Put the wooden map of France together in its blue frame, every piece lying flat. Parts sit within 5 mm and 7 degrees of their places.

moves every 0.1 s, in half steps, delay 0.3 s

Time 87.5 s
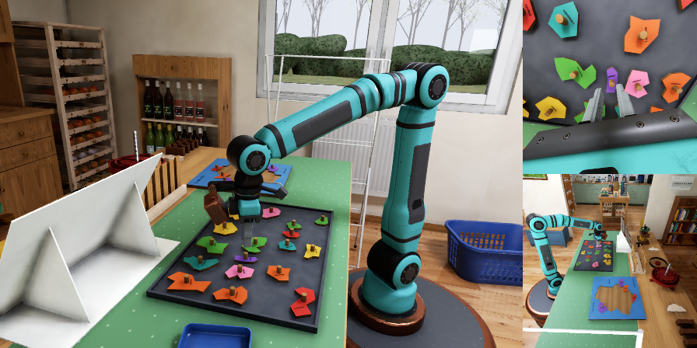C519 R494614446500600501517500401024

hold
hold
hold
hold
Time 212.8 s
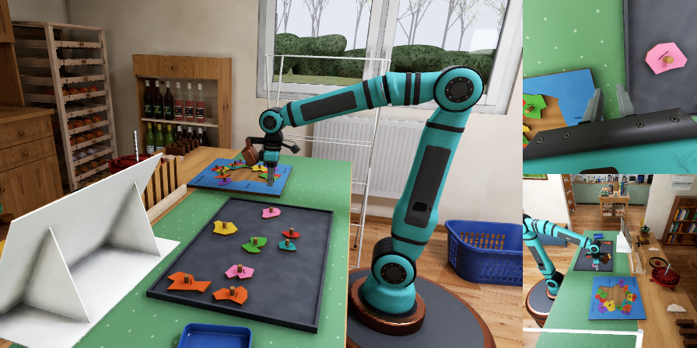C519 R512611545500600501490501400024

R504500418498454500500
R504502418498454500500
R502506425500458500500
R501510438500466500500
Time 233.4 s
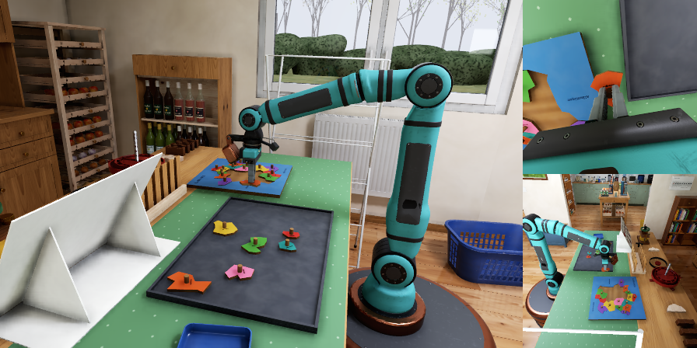C519 R494611554500600500482500402010

R505498637
R506498637
R504498638
R504498636502502502500
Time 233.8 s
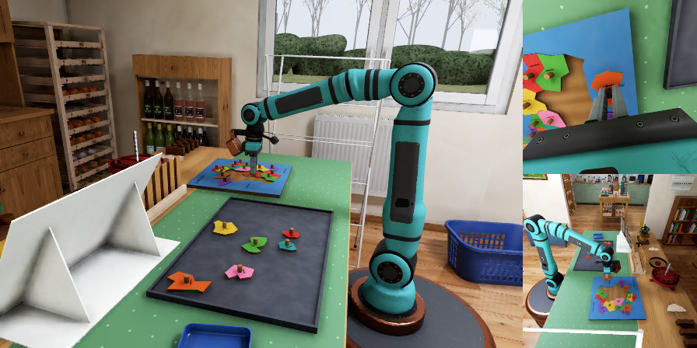C519 R495611578500600500481500402010

R506502623
R504506605
R504508581502502500500
R502512559
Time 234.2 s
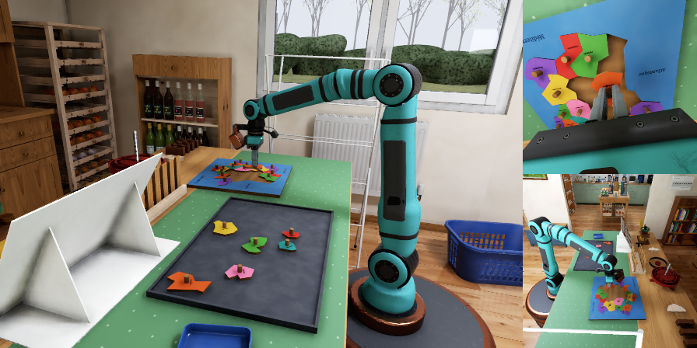C519 R496611602500600500480500402010

R501514536
R502516520500500500500
R502514508
R500512502
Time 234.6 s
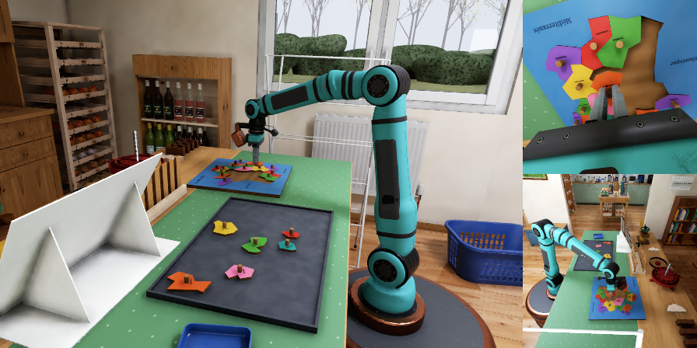C519 R497613616500600500479500402010

hold
hold
hold
hold
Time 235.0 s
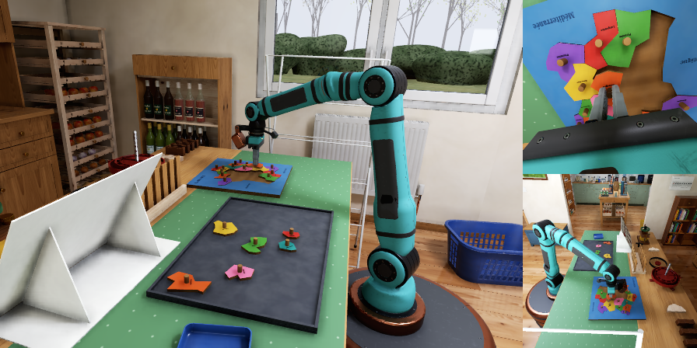C519 R497616618500600500479500402010

hold
hold
R501498496
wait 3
R502496498
hold
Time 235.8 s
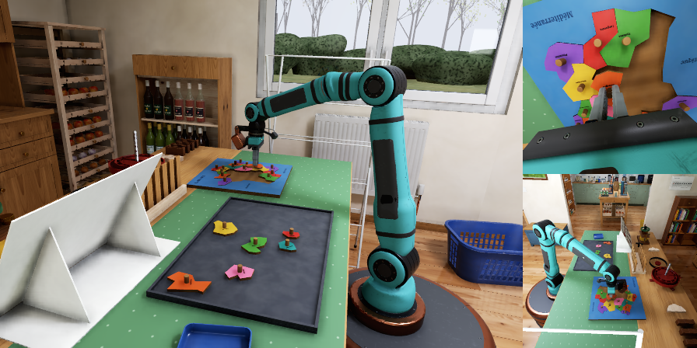C519 R497617617500600500479500402010

hold
R503506497
R503516495
R503524495
R502522498
R502516498
R502512498
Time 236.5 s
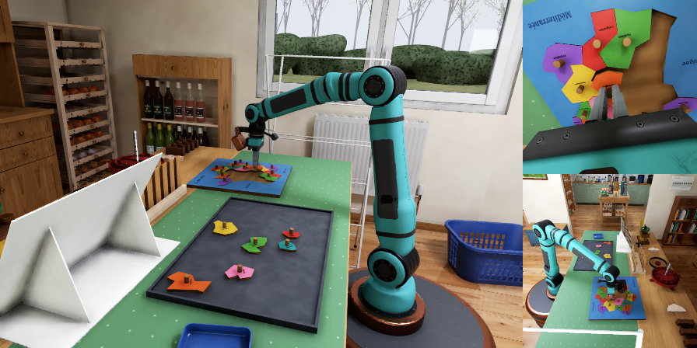C519 R497618617500600500479500402010

R502510498
R502510498
R502508500
R504506501
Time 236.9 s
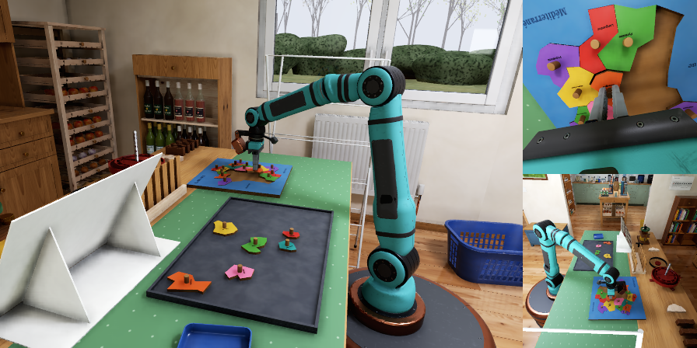C519 R497622617500600500479500402010

hold
R504500501
hold
R502498500
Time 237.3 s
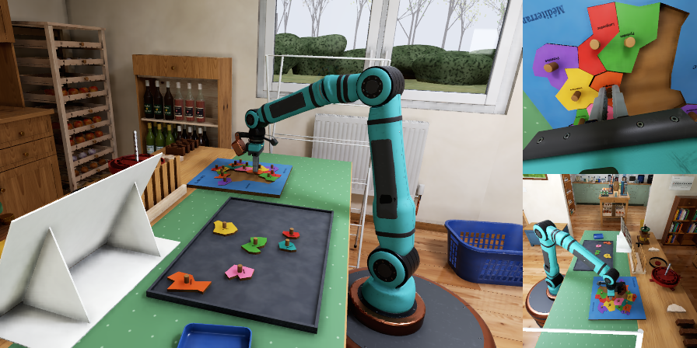C519 R497624617500600500479500402010

hold
hold
R502498498500500500514
hold
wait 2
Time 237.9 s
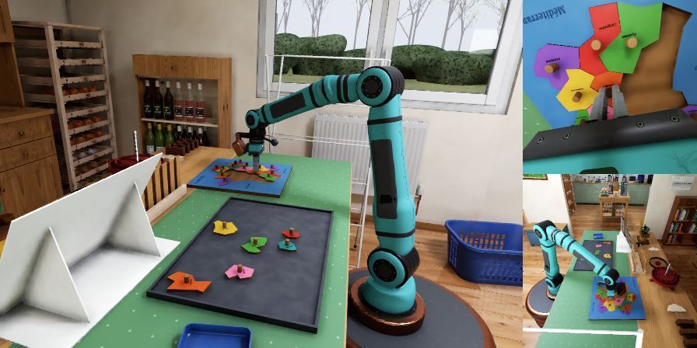C519 R497624618500600500479500402010

R500492500
R500488500
R502476498
R503462493
R502452481500504500500
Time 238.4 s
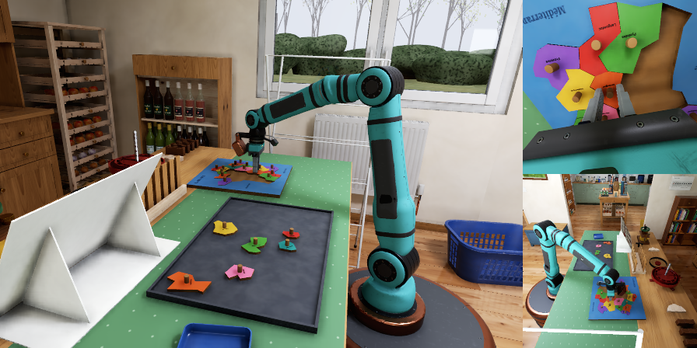C519 R497624618500600500479500402024

R503450465500510500500
R501456440500516500500
R502464413500522500500
R503472392500524500500
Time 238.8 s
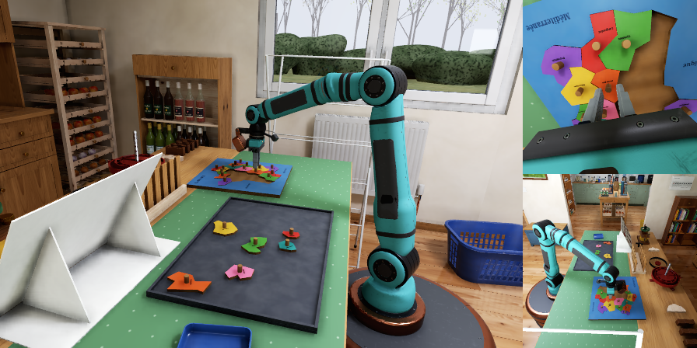C519 R497618616500600500478500402024

R505482377500524500500
R505486372500524500500
R503492368500524500500
R503496368498526501500
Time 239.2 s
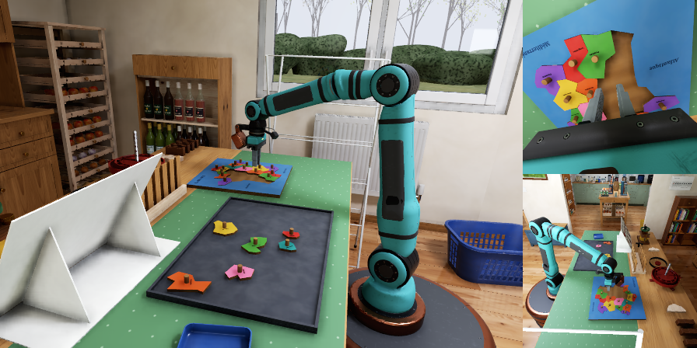C519 R498612601500600500466500406024

R502498369498526501500
R504498369498526501500
R503498369500524500500
R504498370500524500500
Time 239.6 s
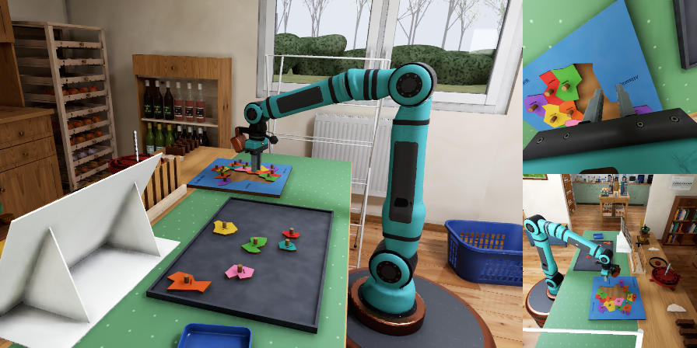C519 R498611579500600500452500412024

R503498370498526501500
R504498370498526501500
R504498369498526501500
R504498370498524501500
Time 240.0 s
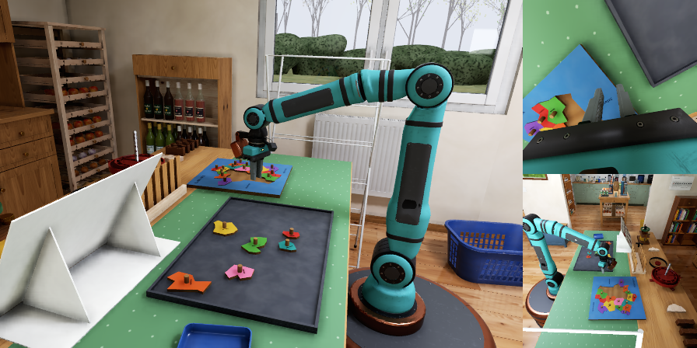C519 R498611556500600501439501420024

R503498369497524500500
R504496368497524500500
R503498370499526499500
R504498369500526500500
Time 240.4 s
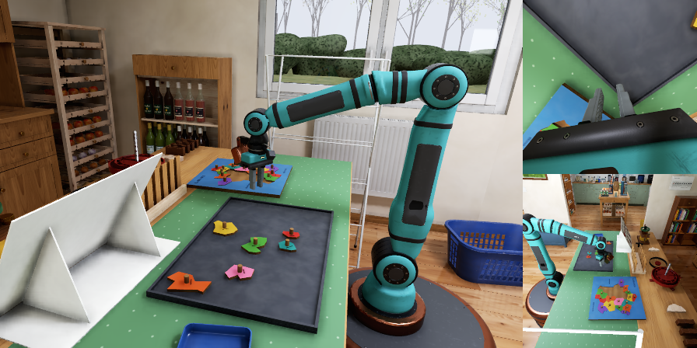C519 R499611533500600501428500431024

R503498370499526502500
R504498369497524500500
R503498370497524501500
R502498370498524499500
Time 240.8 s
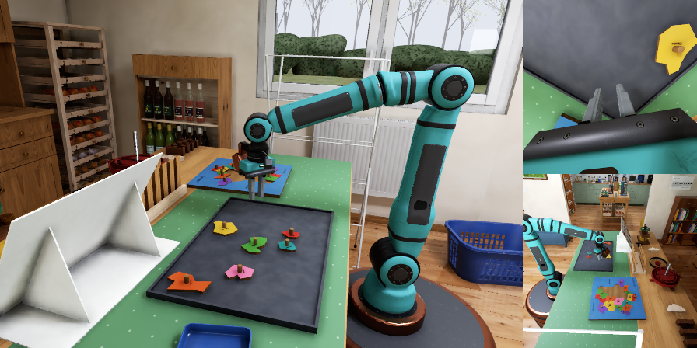C519 R499611511500600501418501443024

R502498370498526499500
R502498375498526499500
R503502386497526501500
R502506408497522501500
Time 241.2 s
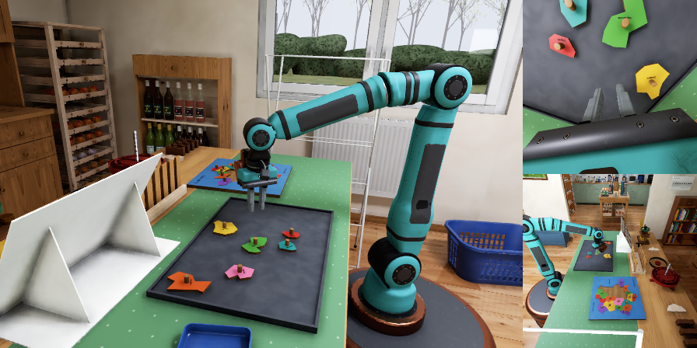C519 R500611488500600501410500456024

R501512430497518501500
R499514451500514500500
R501516471
R502516486500504500500
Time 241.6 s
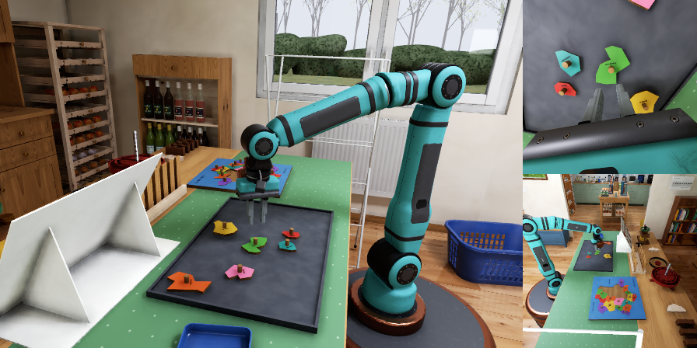C519 R500612469500600501405500469024

R502514494
R501508498
hold
R502500501
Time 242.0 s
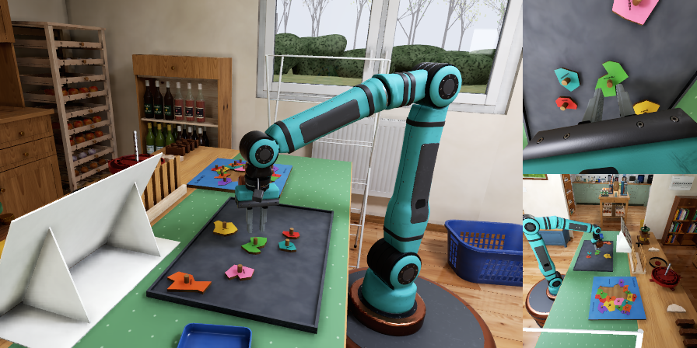C519 R500615464500600501403500474024

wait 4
R501498502
R503498505
hold
hold
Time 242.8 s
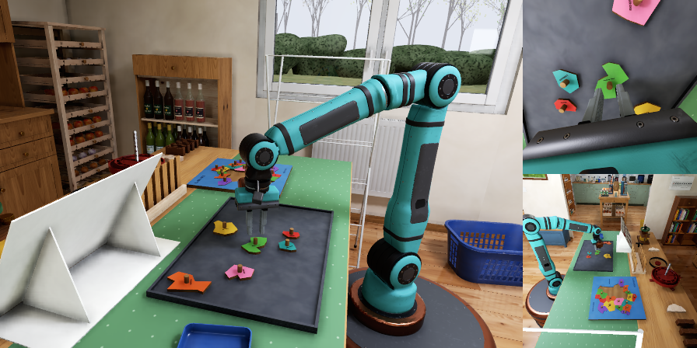C519 R500616464500600501403500474024

hold
R501510502
R501522502
R501532502
R502532501
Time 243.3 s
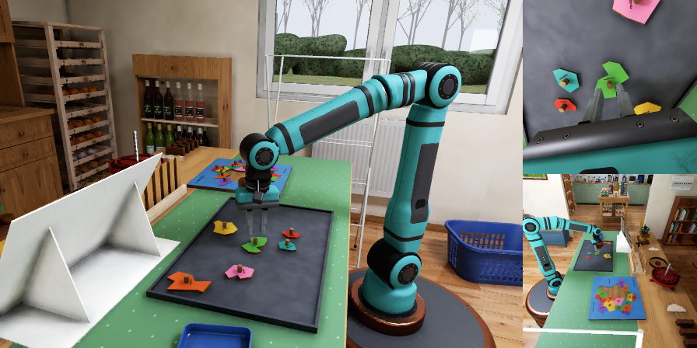C519 R500616464500600501403500474024

R502526501
R502518501
R502510501
hold
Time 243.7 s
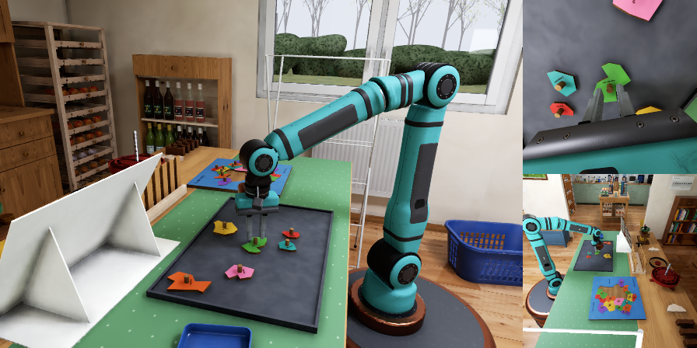C519 R500621464500600501403500474024

hold
hold
R502498501500500500476
hold
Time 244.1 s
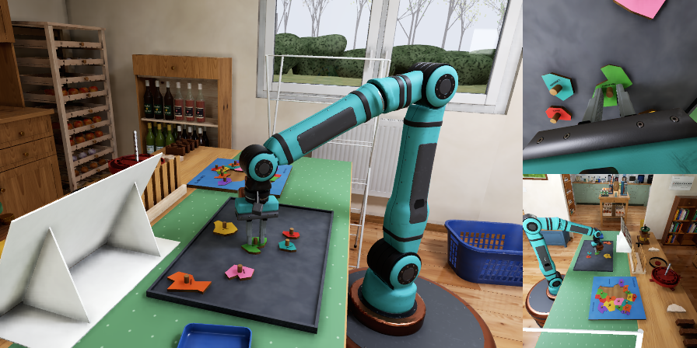C519 R500624464500600501403500474024

hold
hold
hold
R501492502
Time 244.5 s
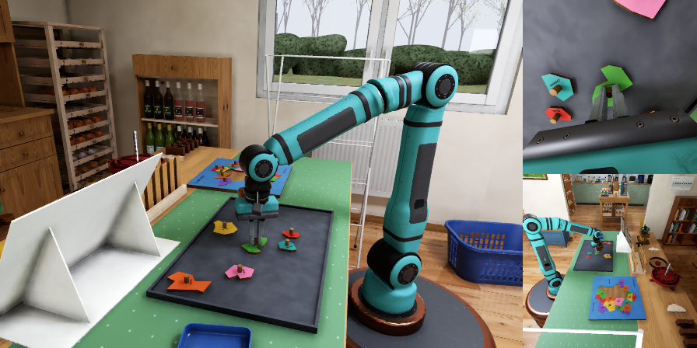C519 R500624464500600501403500474010

R501484502
R503470505
R502456509500498500500
R498450524500492500500
R492452544500486500500
R488460573500478500500
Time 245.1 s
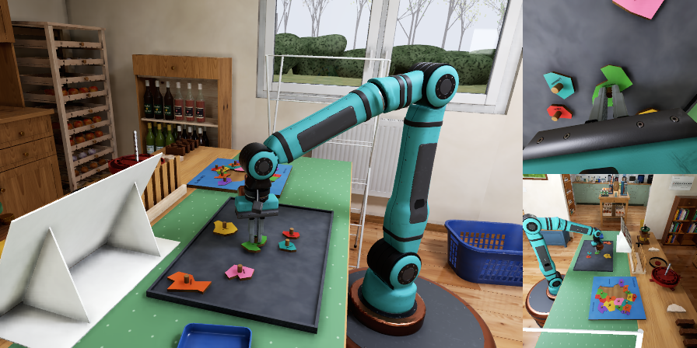C519 R500622464500600501403500474010

R483468595500474500500
R481476616500472500500
R479484625500472500500
R477492630500470500500
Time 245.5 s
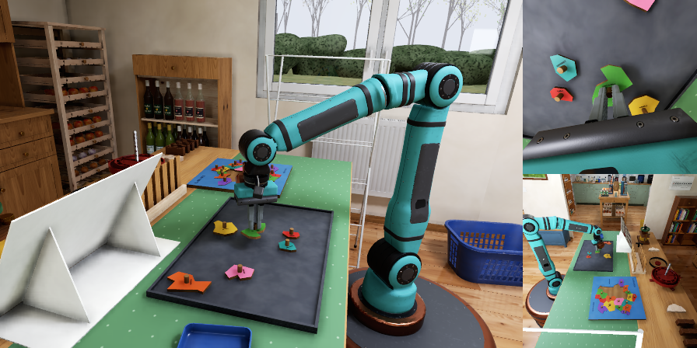C519 R499614471500600500405500467010

R476496633502470501500
R476498633502470501500
R478498635502470501500
R476498634502470501500
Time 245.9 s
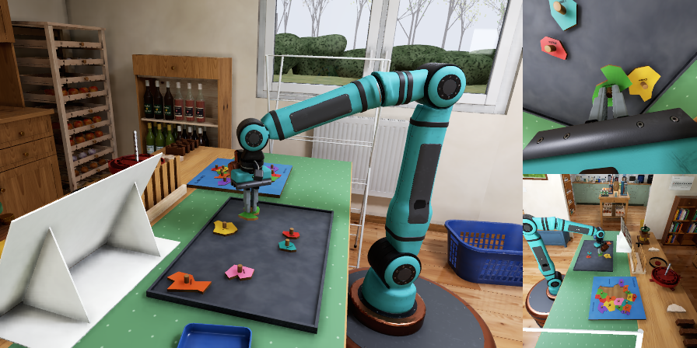C519 R495611492500600499413500452010

R476500635502470501500
R476498633502470501500
R477498633501472501500
R475498633503472500500
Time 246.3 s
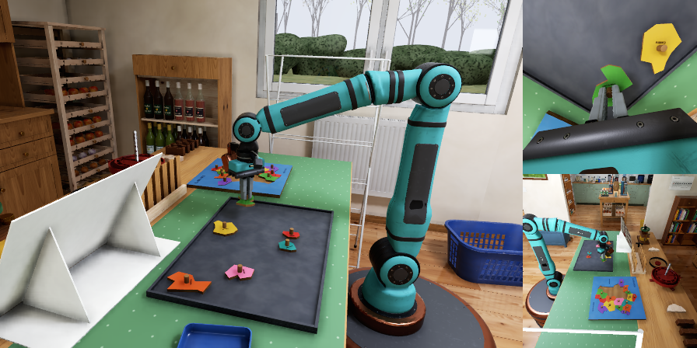C519 R491611515500600499423500436010

R476500634503470500500
R477500633503470500500
R476498632500470500500
R476498632500470500500
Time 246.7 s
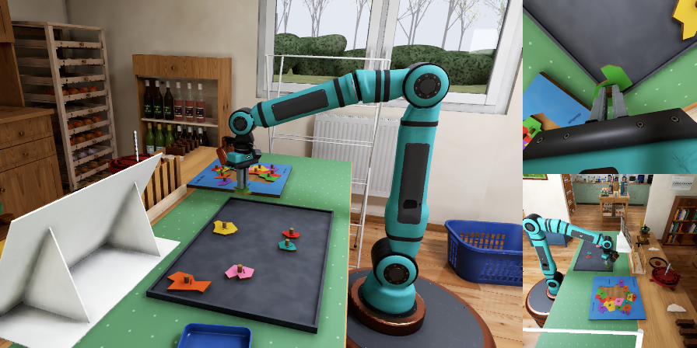C519 R486611538500600499435499424010

R475500632502470499500
R476500634503470501500
R477498629503470501500
R479500617501470502500
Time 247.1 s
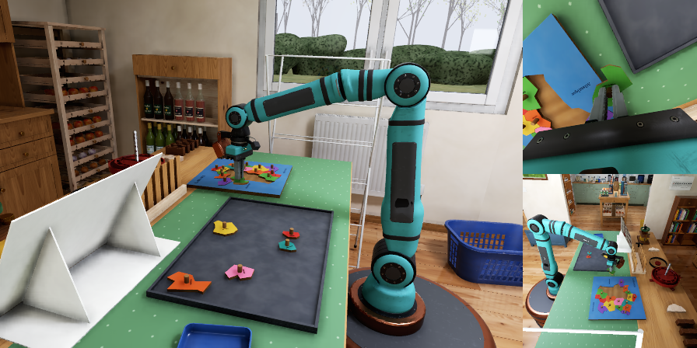C519 R482611561500600499450499413010

R481504603502472499500
R486510579502476499500
R488512558502482499500
R495516535501488502500
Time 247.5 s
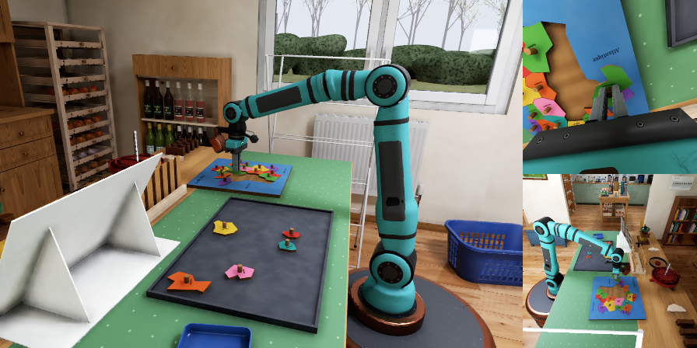C519 R477612584500600499467499406010

R498514519500492502500
R500514508
R500510500
R500506498
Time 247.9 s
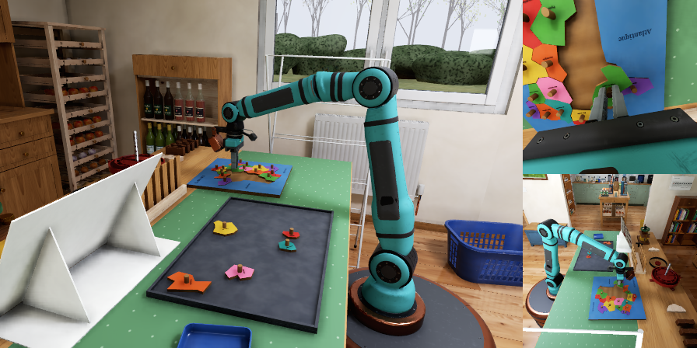C519 R475614596500600500478500402010

hold
R502498498
hold
hold
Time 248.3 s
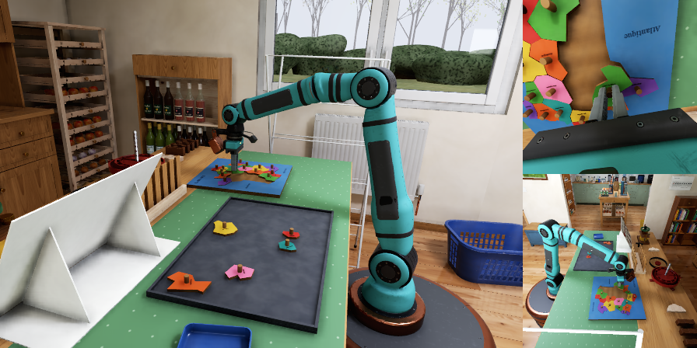C519 R475616597500600500480500402010

hold
hold
R501498496
hold
R501496496
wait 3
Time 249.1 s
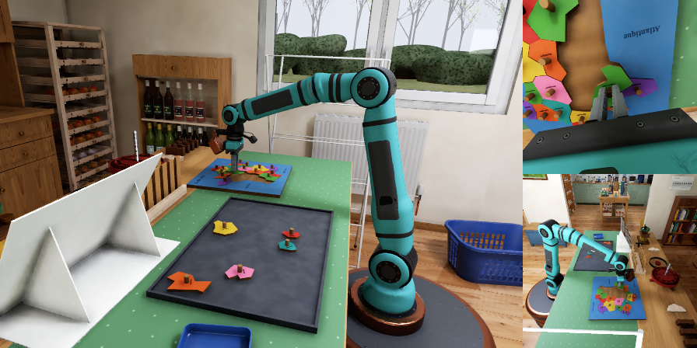C519 R475617597500600500480500402010

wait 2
R502508498
R502518498
R500524498
R500522498
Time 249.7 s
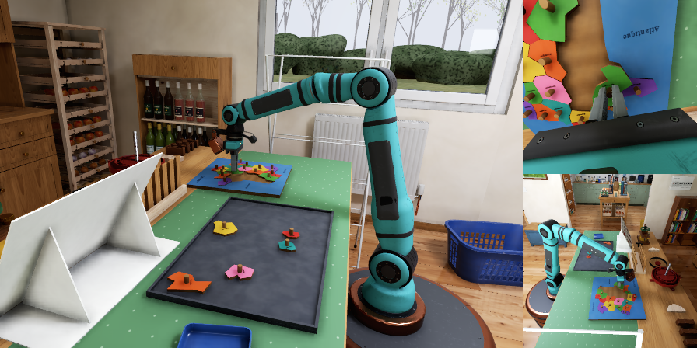C519 R475616596500600500480500402010

R502516498
R502512498
R502508498
R502508498
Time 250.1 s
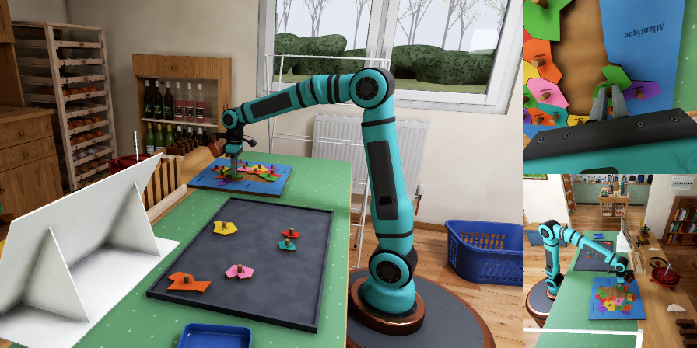C519 R475621596500600500480500402010

R502508498
R500506498
R500504498
hold
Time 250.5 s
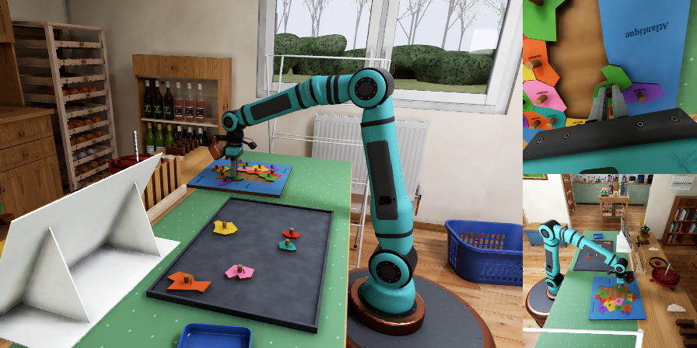C519 R475623596500600500480500402010

hold
hold
R502498498500500500514
hold
hold
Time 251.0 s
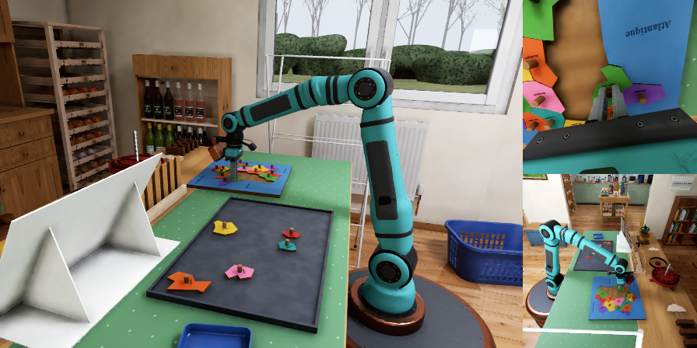C519 R475624596500600500480500402010

hold
R502496498
R502492498
R502484498
R503468495
R504456491500498500500
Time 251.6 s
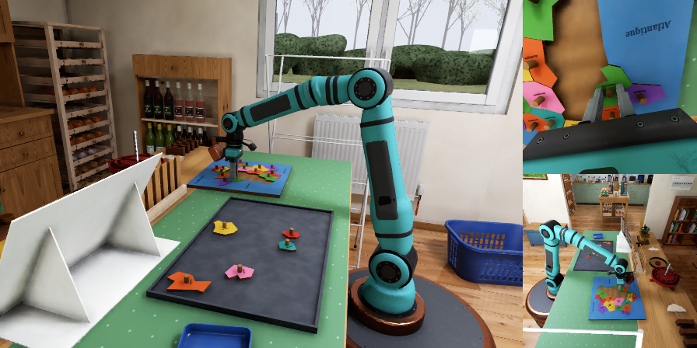C519 R475624596500600500480500402024

R511450475500494500500
R518452458500488500500
R530460431500484500500
R538466410500480500500
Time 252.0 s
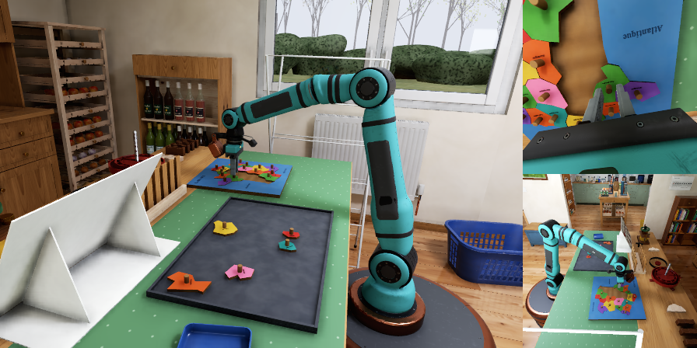C519 R475619595500600500481500402024

R545476389500478500500
R547484376500478500500
R546490368500478500500
R543494366500478500500
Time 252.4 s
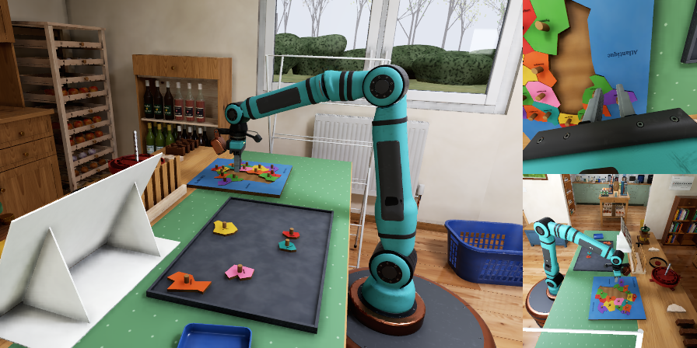C519 R480613583500600500491500400024

R537496366498478500500
R534498365498478500500
R528498363498478500500
R523498362498478500500
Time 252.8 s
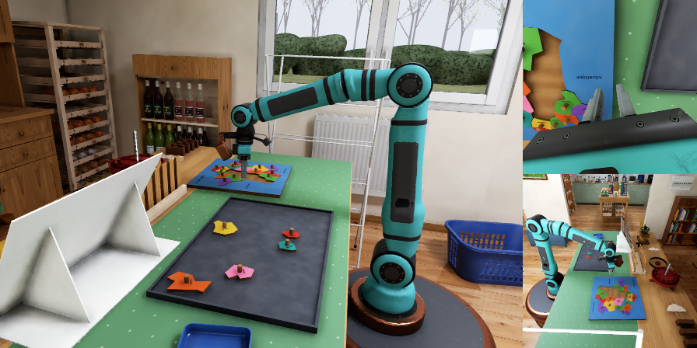C519 R487611561500600501504501400024

R518498361498478500500
R513498360500478500500
R507498361500478500500
R502498359498478501500
